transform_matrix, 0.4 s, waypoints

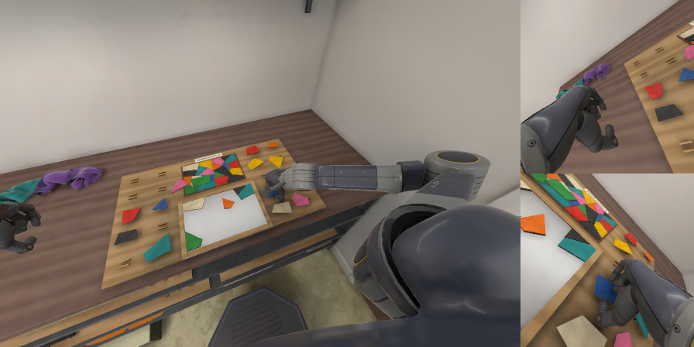R 452 -205 852, 1 -1 -100, 99 14 0, 28, tips 16 17 107, 16 76 108, 6 43 74, -10 40 66, -22 39 59. L 432 416 1010, -1 0 -100, -98 -19 1, 18, tips 16 -23 106, 17 -70 107, 6 -44 74, -10 -40 66, -21 -39 60. Base. Camera 106 -26 1415, 61 -22 -76, -34 -94 0
right matrix: -0.145 0.989 0.005 0.452 0.989 0.145 -0.014 -0.205 -0.015 0.003 -1.000 0.852; gripper: 0.028; thumb: 0.016 0.017 0.107; index: 0.016 0.076 0.108; middle: 0.006 0.043 0.074; ring: -0.010 0.040 0.066; little: -0.022 0.039 0.059
left matrix: 0.194 -0.981 -0.005 0.432 -0.981 -0.194 -0.001 0.416 -0.001 0.005 -1.000 1.010; gripper: 0.018; thumb: 0.016 -0.023 0.106; index: 0.017 -0.070 0.107; middle: 0.006 -0.044 0.074; ring: -0.010 -0.040 0.066; little: -0.021 -0.039 0.060
base: 0.000 0.000 0.000

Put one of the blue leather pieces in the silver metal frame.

right matrix: -0.145 0.989 0.005 0.452 0.989 0.145 -0.015 -0.205 -0.015 0.003 -1.000 0.852; gripper: 0.020; thumb: 0.016 0.022 0.107; index: 0.016 0.071 0.108; middle: 0.006 0.044 0.074; little: -0.021 0.039 0.059
left matrix: 0.194 -0.981 -0.005 0.432 -0.981 -0.194 -0.001 0.416 0.000 0.006 -1.000 1.010; middle: 0.006 -0.044 0.073
base: 0.000 0.000 0.001
